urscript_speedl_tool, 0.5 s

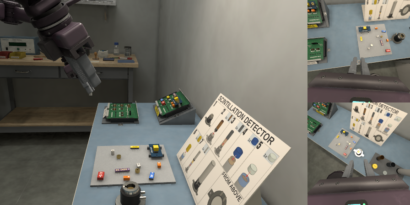R -132 127 521, 36 86 35, 70 -1 -72, 31. L -238 276 950, 50 86 -4, -8 0 -100, 11. Base. Camera 1321, 1 32 95, 100 -4 0

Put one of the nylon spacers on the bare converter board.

speedl(in_tool([0.003, 0.002, 0.005, 0.00, 0.00, 0.00]), a=5) # right
rq_move(184) # right
speedl(in_tool([0.002, -0.002, 0.004, 0.00, 0.00, 0.00]), a=5) # left
rq_move(254) # left
set_base([0.151, 0.023, 0.111])
